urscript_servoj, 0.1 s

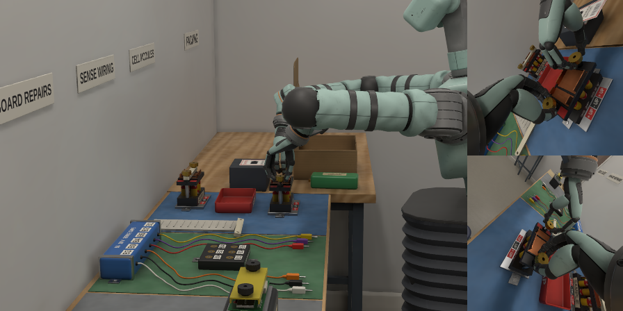R joints 88 42 -68 82 126 -71 -19, 544 -14 101, 0 -2 -100, -1 100 -2, 17, tips 13 25 104, 20 55 105, 6 56 104. L joints 96 56 -83 118 79 -88 114, 515 89 103, -1 0 -100, -100 8 1, 18, tips 13 -25 104, 20 -56 105, 5 -55 105. Torso joints 187. Base. Camera -158 1972 588, 39 -90 -21, -92 -39 -2
servoj([1.5324, 0.7382, -1.1915, 1.4360, 2.2020, -1.2353, -0.3349]) # right
rq_move(201) # right
set_thumb([0.013, 0.025, 0.104]) # right
set_index([0.020, 0.055, 0.105]) # right
set_middle([0.006, 0.056, 0.104]) # right
servoj([1.6672, 0.9694, -1.4443, 2.0674, 1.3744, -1.5443, 1.9813]) # left
rq_move(198) # left
set_thumb([0.013, -0.025, 0.104]) # left
set_index([0.020, -0.056, 0.105]) # left
set_middle([0.005, -0.055, 0.105]) # left
set_torso([0.187])
set_base([0.000, 0.000, 0.0000])

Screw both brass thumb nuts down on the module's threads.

servoj([1.6037, 0.8390, -1.3436, 1.6647, 1.7754, -0.9563, 0.3341]) # right
rq_move(248) # right
set_thumb([0.013, 0.036, 0.101]) # right
set_index([0.019, 0.049, 0.103]) # right
set_middle([0.005, 0.050, 0.103]) # right
servoj([1.5698, 1.0786, -1.3700, 2.0340, 1.3593, -1.1216, 1.2324]) # left
rq_move(244) # left
set_thumb([0.013, -0.036, 0.101]) # left
set_index([0.019, -0.050, 0.104]) # left
set_middle([0.005, -0.049, 0.102]) # left
set_torso([0.189])
